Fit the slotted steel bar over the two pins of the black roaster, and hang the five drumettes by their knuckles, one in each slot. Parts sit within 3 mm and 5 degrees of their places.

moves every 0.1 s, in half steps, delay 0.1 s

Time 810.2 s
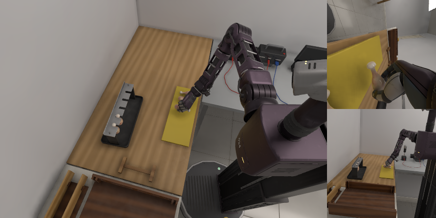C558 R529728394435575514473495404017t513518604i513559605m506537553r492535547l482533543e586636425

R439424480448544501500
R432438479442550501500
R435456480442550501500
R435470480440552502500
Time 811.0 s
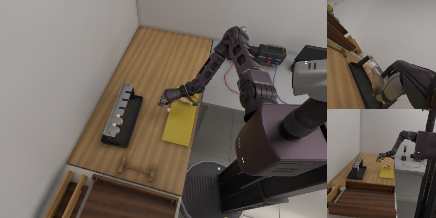C558 R504711387439579493425440473017t513518604i513559605m506537553r491536547l482534543e585640425

R443510483443552499500
R443514483442552497500
R444516485442552497500e464574476
R444518487443554499500
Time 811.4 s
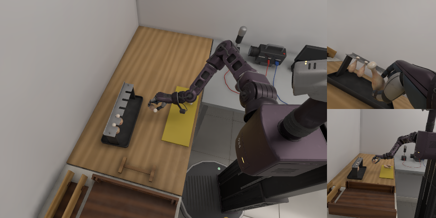C558 R491713383436575484424442529018t513518604i513559605m506537553r491536547l482534543e580656422

R442520488443554499500
R441526489443554499500
R439530489445552498500
R433536492445552498500e445566443
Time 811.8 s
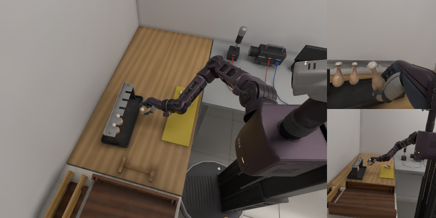C558 R479718381429568479445466576017t513518604i513559605m506537553r491536547l482534543e571672415

R428538494446550497500
R438530498458540499500
R458518503471528499500
R480506504487514499500
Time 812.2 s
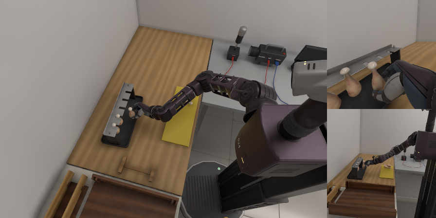C558 R465725380424562480472497596017t513518604i513559605m506537553r491536547l482534543e560684403

hold
R502498499
hold
hold
hold
